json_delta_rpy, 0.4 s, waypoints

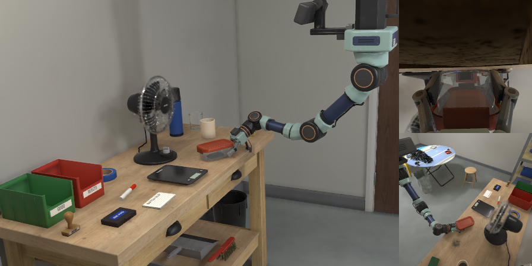R 641 59 837, 44 74 -50, -86 51 0, 77. Base. Camera -330 2019 1574, 47 -84 -28, -88 -47 -6

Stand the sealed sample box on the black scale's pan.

{"arm": {"position": {"x": 0.0, "y": 0.0, "z": 6.0}, "rotation": {"roll": -0.4, "pitch": 0.3, "yaw": -0.1}, "grip": 0.69}, "base": {"forward": 0.0, "left": 0.3, "turn_left": 0.0}}
